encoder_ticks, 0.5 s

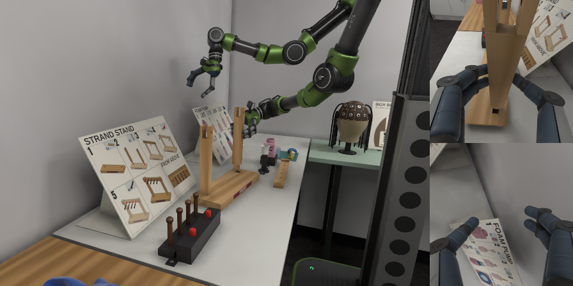R joints -18 41 64 18 -106 28, 733 22 360, 55 16 -82, 83 -23 51, 70, tips 0 -44 145, 12 43 147, -12 43 147. L joints -44 15 57 -76 -78 -149, 504 102 198, 15 91 -39, 99 -16 0, 30, tips 0 23 145, 12 -24 147, -12 -24 147. Torso joints 820. Base. Camera 210 1177 442, 34 -91 -25, -93 -36 3
1842,2518,2780,2249,839,2369,70,0,-44,145,12,43,147,-12,43,147,1544,2213,2701,1188,1162,353,30,0,23,145,12,-24,147,-12,-24,147,820,0,0,2048

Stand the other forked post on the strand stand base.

1842,2518,2780,2249,839,2369,71,0,-44,145,12,44,147,-12,44,147,1541,2224,2677,1188,1157,367,15,0,0,136,12,-1,138,-12,-2,139,820,0,0,2048
